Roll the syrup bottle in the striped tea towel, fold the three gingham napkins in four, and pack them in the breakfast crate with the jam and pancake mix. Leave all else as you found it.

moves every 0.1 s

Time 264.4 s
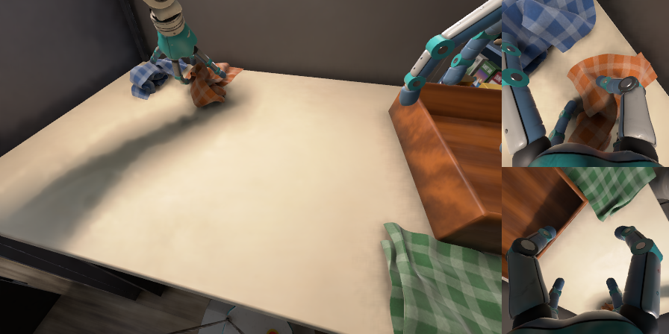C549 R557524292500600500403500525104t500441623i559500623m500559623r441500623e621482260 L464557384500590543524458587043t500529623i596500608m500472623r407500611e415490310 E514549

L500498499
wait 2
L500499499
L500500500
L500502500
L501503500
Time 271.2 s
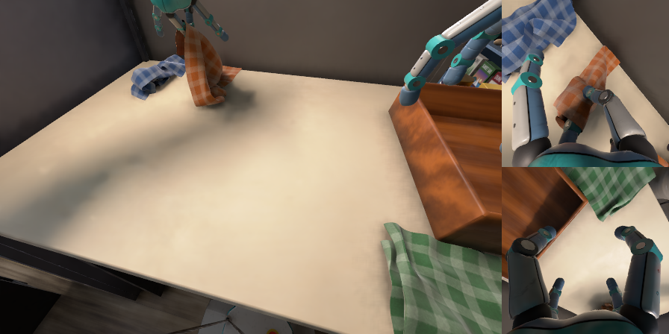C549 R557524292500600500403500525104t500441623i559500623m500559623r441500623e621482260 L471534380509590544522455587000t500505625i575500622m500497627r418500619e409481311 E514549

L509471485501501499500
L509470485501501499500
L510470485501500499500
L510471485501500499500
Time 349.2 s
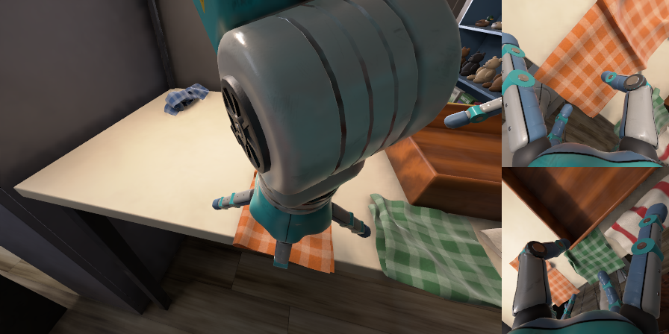C540 R584528296506596526477526406060t500464623i592500612m500537623r404500609e637457241 L515558289509593536522463590062t500538623i596500609m500462623r404500609e476451302 E514540

L497509487505500499500
L498506491
hold
L499499499
hold
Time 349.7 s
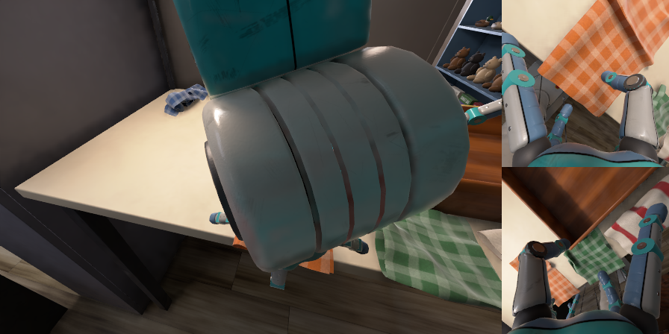C540 R584528296506596526477526406060t500464623i592500612m500537623r404500609e637457241 L515561286510591539522459589062t500538623i596500609m500462623r404500609e480455300 E514540

L500499499
L500501499
L499504500
L499507501
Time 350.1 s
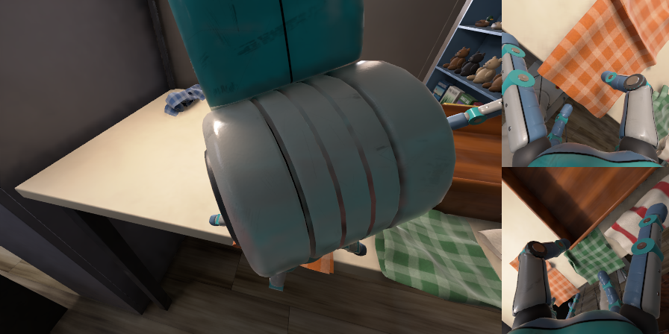C540 R584528296506596526477526406060t500464623i592500612m500537623r404500609e637457241 L514563286510591539522459589062t500538623i596500609m500462623r404500609e480456301 E514540

L499509501
L498511500
L498511500
L499509501
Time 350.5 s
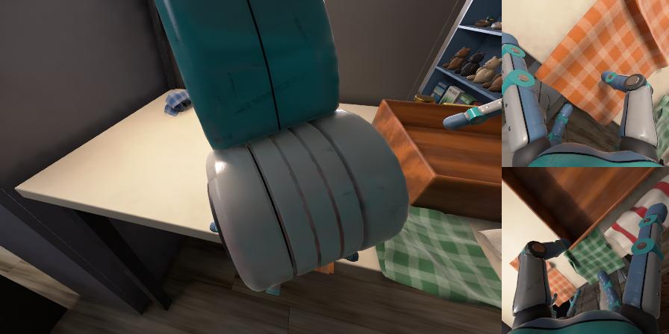C540 R584528296506596526477526406060t500464623i592500612m500537623r404500609e637457241 L514568287510591539522459589062t500538623i596500609m500462623r404500609e480461301 E514540

L499506501
L499503500e496508503
Le497507502
hold
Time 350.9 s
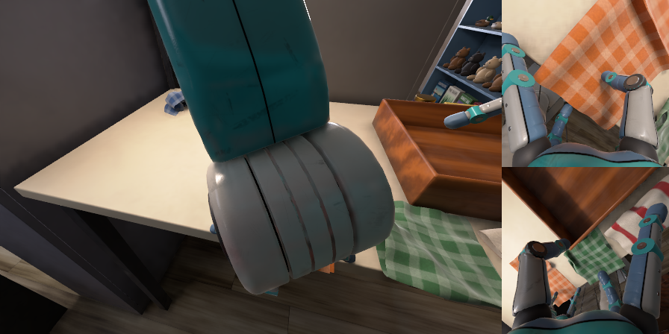C540 R584528296506596526477526406060t500464623i592500612m500537623r404500609e637457241 L514569287510591539522459589062t500538623i596500609m500462623r404500609e479463302 E514540

hold
L501498502t500497500m500502500
L501498504t500495500m500505500
L501497506t500495500
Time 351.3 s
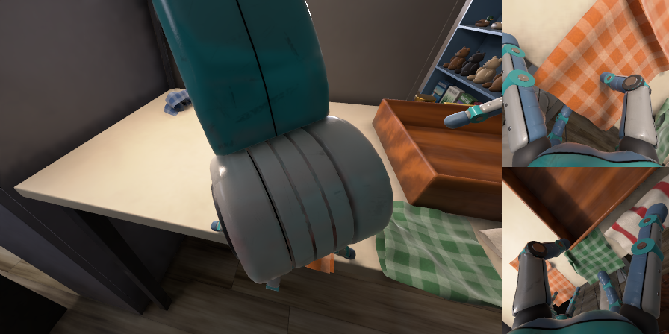C540 R584528296506596526477526406060t500464623i592500612m500537623r404500609e637457241 L514569288510591539522459589057t500535623i596500609m500464623r404500609e478463302 E514540

L501497506t500495500m500505500
L501497505t500495500m500505500
L501498504t500495500m500505500
L501497502t500495500m500505500
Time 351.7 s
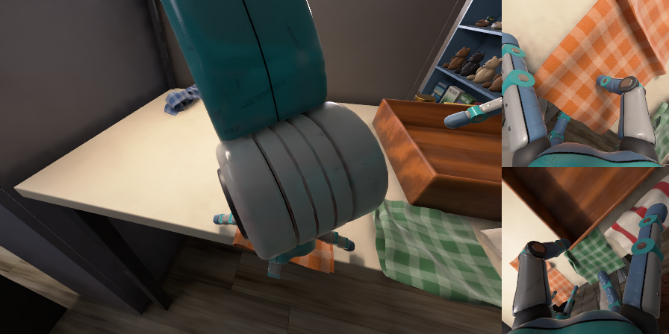C540 R584528296506596526477526406060t500464623i592500612m500537623r404500609e637457241 L515568291510591539522459589046t500529623i596500609m500469623r404500609e477462303 E514540

L500497498t500495500m500505500
L499496497t500495500m500501500
L499496496t500495500
L499496497t500495500m500498500
